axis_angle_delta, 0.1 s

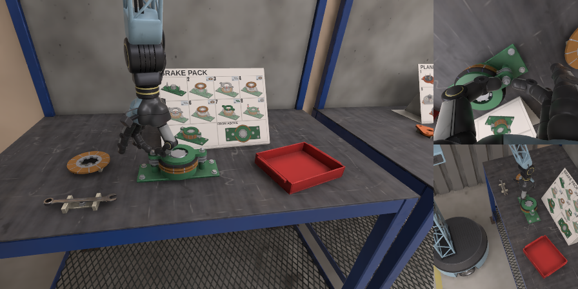R 629 -264 75, 0 1 -100, 65 76 1, 17, tips 0 -20 157, 30 98 175, 0 21 161, -30 97 175. Base. Camera -1 -283 447, 84 -24 -49, -25 -97 4

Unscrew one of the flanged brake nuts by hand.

position: -0.1 0.1 0.0; rotation: -0.01 0.01 -1.00 26.5; gripper: 1.0; thumb: 0.0 0.4 0.1; index: 0.0 2.6 -1.8; middle: 0.0 -0.5 -0.1; ring: 0.0 2.7 -1.9
base: 0.0 0.0 0.0
